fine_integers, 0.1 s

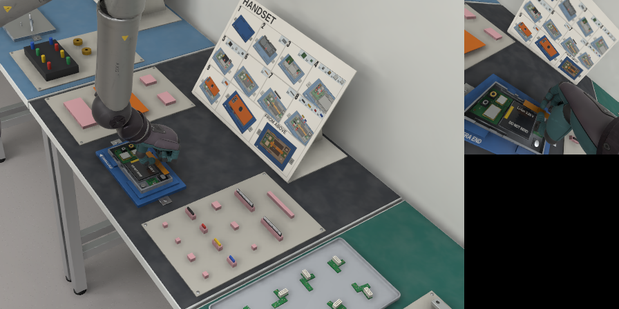R 475 -31 43, 0 4 -100, 100 -2 0, 1, tips 17 34 107, 18 56 108, 7 43 68, -10 41 61, -22 40 55. Base. Camera -64 -952 979, 48 59 -64, 81 -58 7
47549,-3051,4337,-22262,-21842,-440,125,1729,3358,10673,1846,5620,10839,667,4347,6836,-1027,4104,6094,-2156,4021,5543,0,0,0

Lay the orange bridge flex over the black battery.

45328,-359,3747,-22216,-21781,-426,0,1780,3539,10519,1903,5379,10683,660,4347,6874,-997,4081,6101,-2109,3965,5583,0,1,0
